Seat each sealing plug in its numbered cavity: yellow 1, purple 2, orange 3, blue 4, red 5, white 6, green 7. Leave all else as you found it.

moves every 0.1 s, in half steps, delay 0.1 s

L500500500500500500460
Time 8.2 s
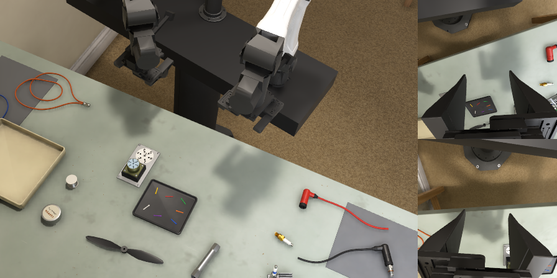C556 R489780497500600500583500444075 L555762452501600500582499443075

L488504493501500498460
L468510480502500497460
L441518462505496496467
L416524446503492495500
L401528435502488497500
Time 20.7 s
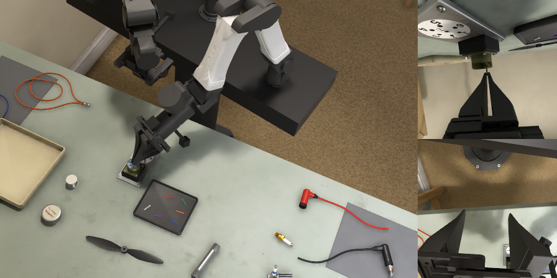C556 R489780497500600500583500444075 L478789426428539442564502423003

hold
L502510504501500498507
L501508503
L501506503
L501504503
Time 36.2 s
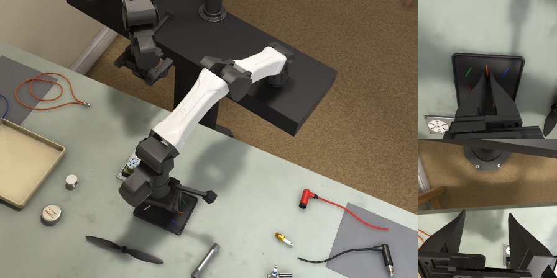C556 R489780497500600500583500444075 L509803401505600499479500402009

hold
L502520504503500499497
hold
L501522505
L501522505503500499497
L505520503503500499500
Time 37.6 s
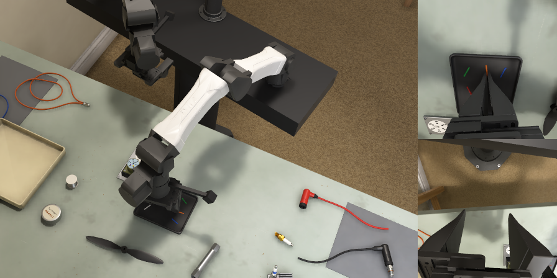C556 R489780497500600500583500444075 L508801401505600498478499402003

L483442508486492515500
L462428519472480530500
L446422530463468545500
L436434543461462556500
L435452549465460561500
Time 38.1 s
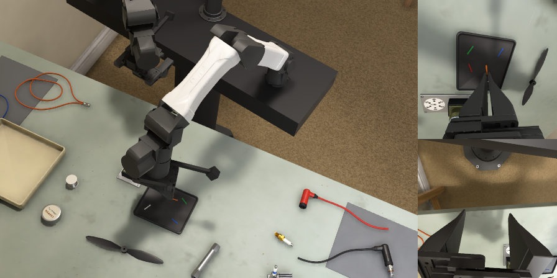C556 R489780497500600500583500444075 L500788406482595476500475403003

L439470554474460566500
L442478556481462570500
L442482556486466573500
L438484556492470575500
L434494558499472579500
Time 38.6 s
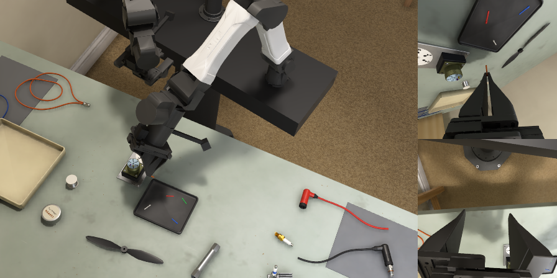C556 R489780497500600500583500444075 L485783418446568451544474414003

L437502558505476576500
L451508550508484564500
L461508537509490547500
L478510521507496527500
hold
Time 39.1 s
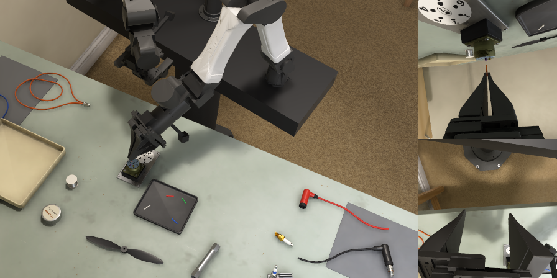C556 R489780497500600500583500444075 L475784428427541445561503421003

hold
L500508507
hold
L502512504
L503516502
L501520505
L501520505
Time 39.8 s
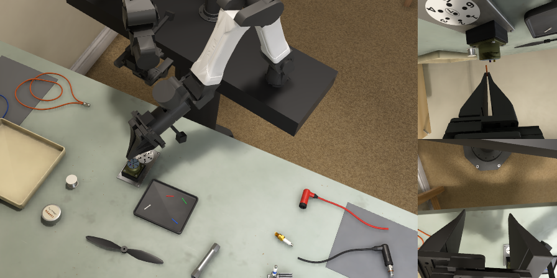C556 R489780497500600500583500444075 L475786428427541446561504421003

L502520504501500498500
L503518507502500497500
L509514505
L507508507
L508508510
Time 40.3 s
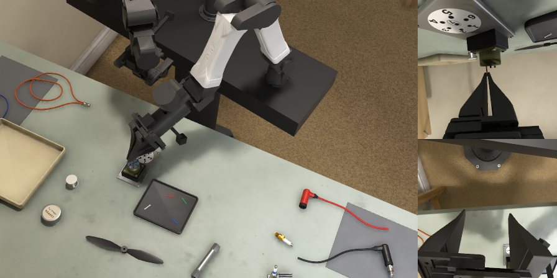C556 R489780497500600500583500444075 L475787428427541446561503421003

L511510509
L512510512
L513510510502500497500
hold
hold
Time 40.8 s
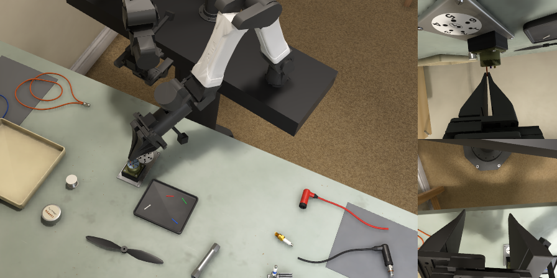C556 R489780497500600500583500444075 L476787429427541446561503421003

L504514505
L504518505503500495500
L502518504
L503516502
L502512501502500497500
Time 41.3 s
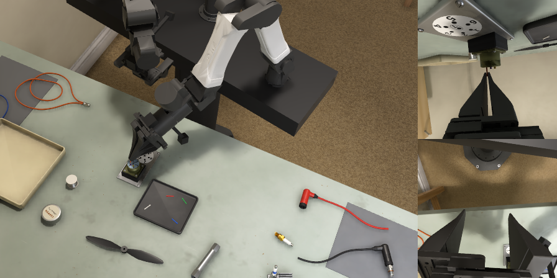C556 R489780497500600500583500444075 L476788429427541446561503421003

L499508502501500498500
L500506500
L499506502
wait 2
L498502499500500500507
L494498499499500502500
hold
L497498498
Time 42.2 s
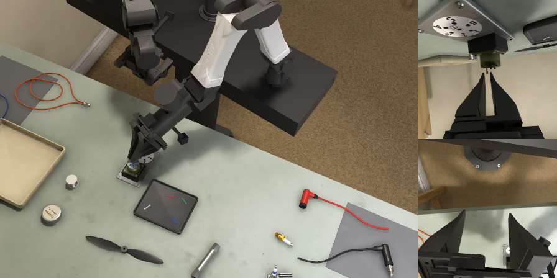C556 R489780497500600500583500444075 L475788429427541446561503421010

L498492499499500502500
L497484501496500502500
L496476502495500504500
L500472500497500505500
L500478500497500505500
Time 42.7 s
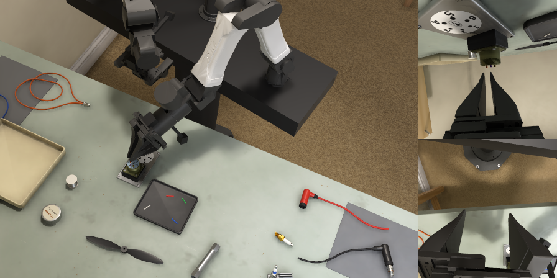C556 R489780497500600500583500444075 L475785429426539445561503421010

hold
hold
hold
L507484488510492503500
L516476474521482504500
L527474456539468505500
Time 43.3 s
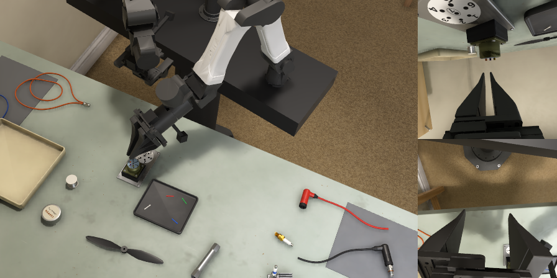C556 R489780497500600500583500444075 L476783427427540444563506422010

L537478443553458504500
L544490440562450502500
L546502444563446501500
L547506446561446500500
L547510446559444499500
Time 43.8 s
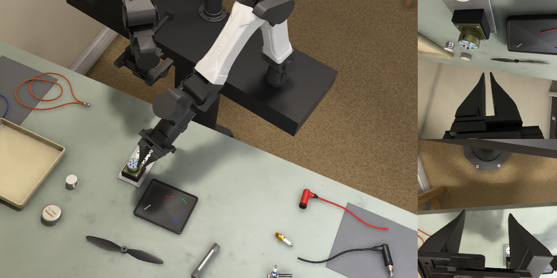C556 R489780497500600500583500444075 L486781414449567446586536464010

L548514445559442496500
L544518447557440495500
L546520448555440494500
L546522451554438493500
L551524451552436492500
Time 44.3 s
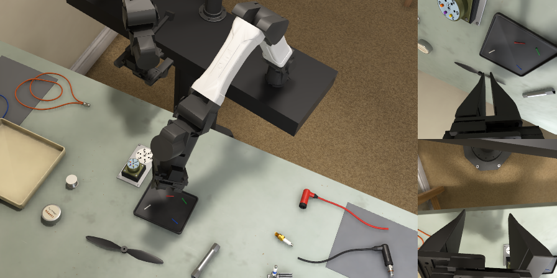C556 R489780497500600500583500444075 L496785402475590463590535525010

L551530454550434491500
L552542452549432488500
L550554453546434486500
L541558467535448489500
L531554484524468491500
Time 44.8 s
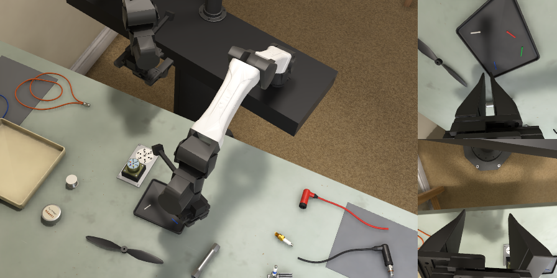C556 R489780497500600500583500444075 L507794391495599490566511575010

L519534495515484495500
L508516495
hold
hold
L503518507509494505500
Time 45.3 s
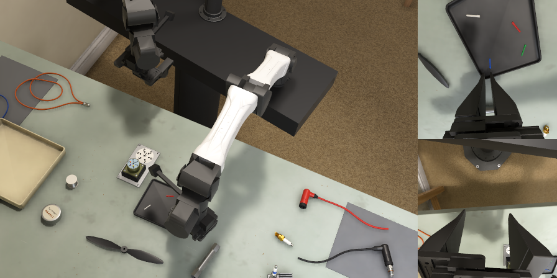C556 R489780497500600500583500444075 L509798390498600496561505579010

L503530511514490511500
L502532508514490511500
L502528504
L504528500505498499500
L505530503503500495500
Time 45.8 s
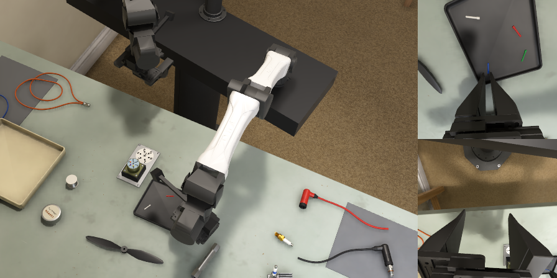C556 R489780497500600500583500444075 L509802391492600502557503582010

L505526503
hold
hold
L500502500500498500500
L498482496496498502500
L495482501497500501500
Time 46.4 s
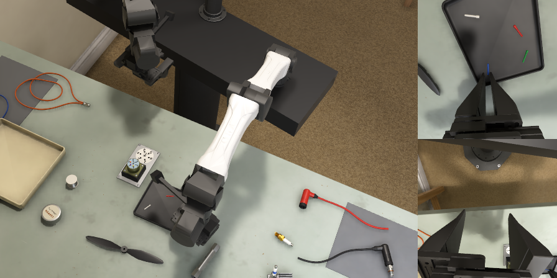C556 R489780497500600500583500444075 L509802391492600502557503582010

L498488503
L501508503501500498500
L501524503502502497500
L500522500
L500522500501500498500
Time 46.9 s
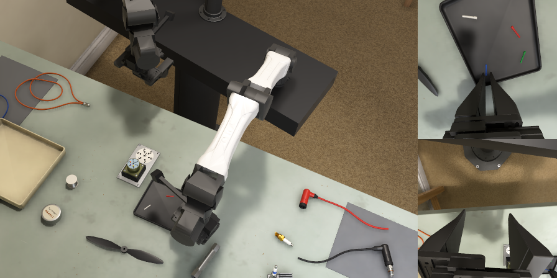C556 R489780497500600500583500444075 L509803392493600503557501582010

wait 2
L501520503501500498497
hold
L498522503
L501522503502500497497
L502522501501500498503
